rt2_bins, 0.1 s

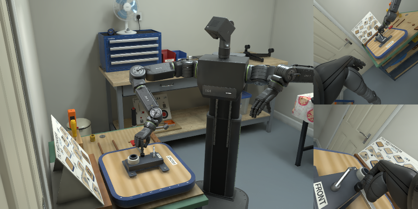R 581 -275 140, 34 0 -94, 91 -25 33, 0, tips 17 37 68, 15 40 104, 5 36 63, -9 34 56, -19 32 50. L 431 251 369, 0 0 -100, -71 70 0, 81, tips 13 10 103, 18 -89 104, 3 -90 105, -11 -90 102, -24 -88 86. Base. Camera 1728 308 890, -85 -37 -36, -39 92 -1

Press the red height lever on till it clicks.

0 128 128 126 128 128 128 253 128 128 128 128 128 128 128 128 128 128 128 128 128 128 128 128 128 128 128 128 128 0 128 128 128 128 128 128 128 128 128 128 128 128 128 128 128 128 128 128
